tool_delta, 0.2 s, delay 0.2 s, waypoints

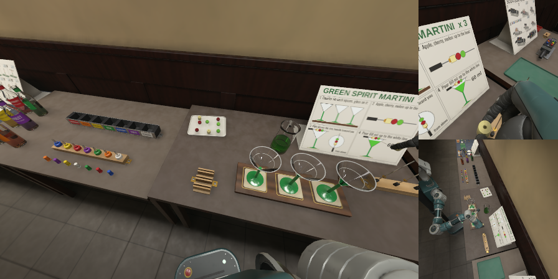R 587 359 278, -6 91 42, 99 0 13, 6, tips 16 32 124, 16 62 125, 6 45 63, -10 43 56, -22 41 51. Base. Head -13 49. Camera 1413, 0 76 65, 100 0 0

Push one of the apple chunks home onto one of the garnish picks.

R443589473499500501494t501511497i501489497m500500500r500500500l500500501 B500500500 E495496
